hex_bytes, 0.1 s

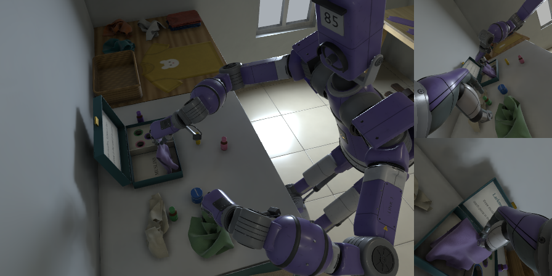R -217 840 790, -26 92 29, -95 -18 -25, 0, tips 15 39 124, 16 54 125, 7 45 64, -10 43 56. L -10 769 449, -15 97 21, 55 26 -79, 29, tips 15 -16 125, 15 -77 125, 6 -44 75, -10 -40 66. Base. Camera 971, -3 72 69, 100 5 0

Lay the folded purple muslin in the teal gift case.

81C83C84E7D5802811FFF800800800800800800800800800800800800800800800800800800B16800800800800800800800800800800800800800800800
